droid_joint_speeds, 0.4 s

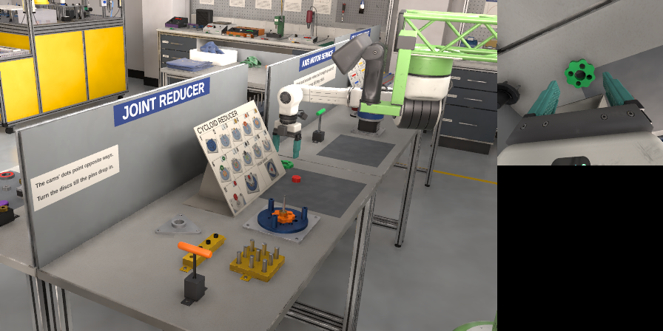R joints 77 79 -90 63 -100 85 96, 774 -396 908, 0 0 -100, -95 32 0, 82. Torso joints 434. Base. Camera 364 1418 1570, 27 -89 -36, -95 -31 4

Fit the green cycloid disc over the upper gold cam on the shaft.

[-0.03, -0.11, -0.06, -0.10, -0.06, -0.12, -0.04, 0.13, 0.000, 0.000, 0.000, 0.000]
